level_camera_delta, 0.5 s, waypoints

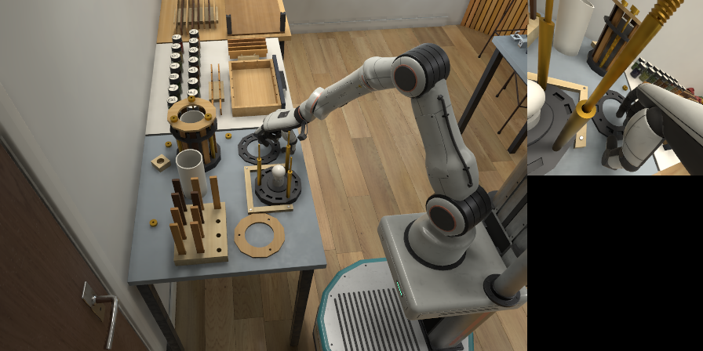R 45 1105 1038, -3 100 1, -91 -4 41, 28, tips 23 32 155, 23 101 156, 9 62 105, -14 57 94, -31 55 85. Base. Camera 1950, 0 77 64, 100 0 0

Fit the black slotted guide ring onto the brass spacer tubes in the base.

R501529500500500500501t500500500i500500500m500501500r500500500l501500501 B500500500
